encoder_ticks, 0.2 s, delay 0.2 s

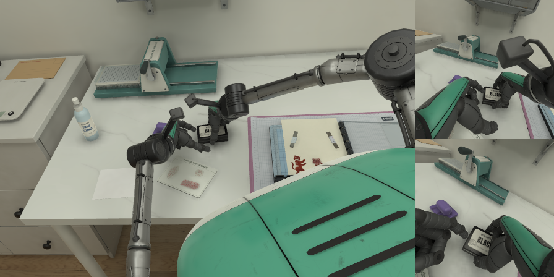R joints -36 135 36 91 71 -42 99, 705 -308 15, 16 21 -96, 80 -60 0, 35, tips 15 12 124, 14 80 125, 6 44 70, -10 40 62, -21 40 56. L joints 81 -13 -42 49 52 -50 36, 679 -242 55, -20 -70 -68, -96 28 -1, 49, tips 15 -3 125, 15 -91 125, 6 -44 74, -10 -40 66, -21 -39 60. Torso joints 88. Camera 138 121 669, 59 -43 -69, -66 -74 -10
1637,3584,2453,3080,2859,1575,3175,35,15,12,124,14,80,125,6,44,70,-10,40,62,-21,40,56,2974,1899,1575,2611,2635,1479,2458,49,15,-3,125,15,-91,125,6,-44,74,-10,-40,66,-21,-39,60,88

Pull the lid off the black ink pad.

1659,3555,2448,3108,2868,1600,3108,19,19,60,108,22,30,104,6,44,65,-10,41,58,-21,40,52,2974,1899,1575,2611,2635,1479,2458,49,15,-4,124,15,-91,125,6,-44,75,-10,-40,65,-21,-39,60,88
